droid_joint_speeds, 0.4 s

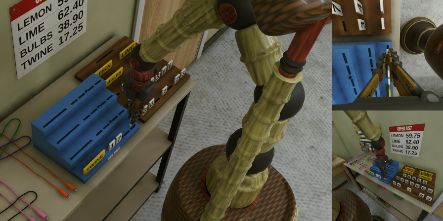R joints -5 0 37 115 -1 28 -97, 434 37 90, 1 -1 -100, -97 -22 0, 5. Torso joints 261. Camera -227 766 1302, 39 -52 -76, -66 -73 17

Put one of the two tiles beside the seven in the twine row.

[-0.15, 0.02, 0.04, 0.00, 0.00, -0.07, 0.15, 1.00, 0.000]
